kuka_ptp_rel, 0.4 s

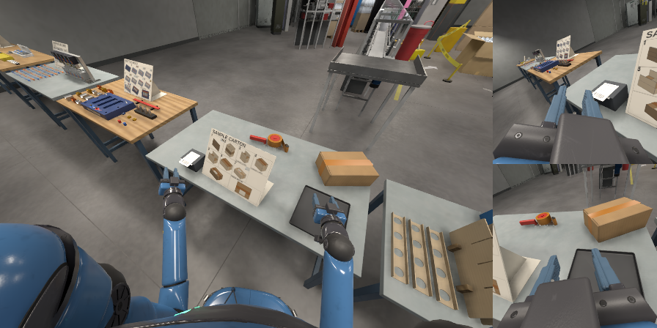R joints 5 -20 135 0 -45 0, 501 -253 226, 94 -8 -34, -9 -100 0, 56. L joints 19 -10 118 -30 -21 -2, 545 419 245, 87 49 -2, 42 -76 -50, 30. Torso joints 650. Base. Head 8 47. Camera 109 11 815, 68 9 -73, 13 -99 0

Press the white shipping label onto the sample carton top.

R: PTP_REL {A1 0.12, A2 -0.09, A3 0.07, A4 0.17, A5 0.06, A6 -0.13}
L: PTP_REL {A1 6.60, A2 9.42, A3 -16.72, A4 -25.97, A5 13.64, A6 1.10}
